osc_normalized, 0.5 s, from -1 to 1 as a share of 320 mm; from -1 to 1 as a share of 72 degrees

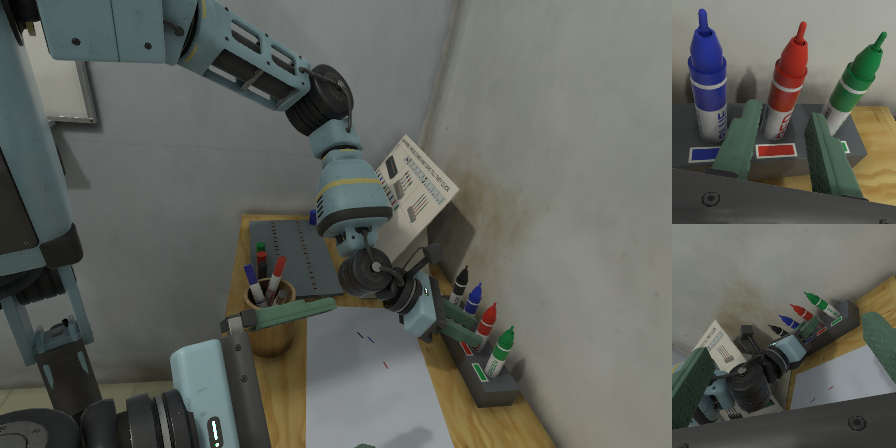R 420 332 244, 7 99 -10, 75 -12 -65, 110. L 368 667 81, 62 68 -40, 74 -67 0, 34. Base. Camera 563 194 503, -68 55 -49, 58 81 11

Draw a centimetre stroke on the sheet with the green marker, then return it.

[0.000, 0.000, 0.000, 0.000, 0.000, 0.000, -1.00, 0.090, -0.079, 0.012, 0.019, -0.021, -0.078, 0.39, 0.000, 0.000, 0.000]
